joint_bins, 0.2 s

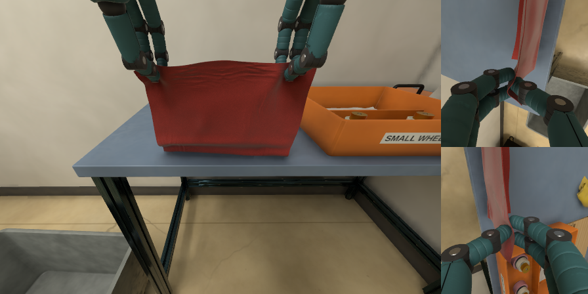R joints 101 57 -77 123 72 -83 90, 459 -101 174, 48 0 -88, 88 1 48, 0, tips 0 -12 144, 12 1 146, -12 2 147. L joints 138 50 -123 123 -98 49 -79, 458 98 168, 48 1 -88, -88 -1 -48, 0, tips 0 2 146, 12 -8 148, -12 -7 146. Torso joints 482. Base. Head 0 32. Camera 198 0 199, 85 0 -53, 0 -100 0

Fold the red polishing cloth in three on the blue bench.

124 126 125 126 123 131 128 0 128 128 128 128 128 128 128 128 128 125 124 125 128 122 124 134 0 128 128 128 128 128 128 128 128 128 129 128 128 128 128 128
